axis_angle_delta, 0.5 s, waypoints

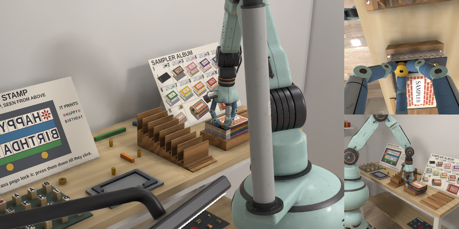R 298 -311 93, 0 0 -100, 67 -74 0, 19, tips 0 -18 146, 16 8 146, -15 9 146. Base. Camera -511 1205 821, 52 -76 -38, -82 -57 1

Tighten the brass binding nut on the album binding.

position: 0.0 0.0 0.1; rotation: 0.00 0.00 -1.00 63.5; gripper: 0.5; thumb: 0.0 0.7 -0.3; index: -1.0 -0.5 -0.5; middle: 1.0 -0.6 -0.5
base: 0.0 0.0 0.0
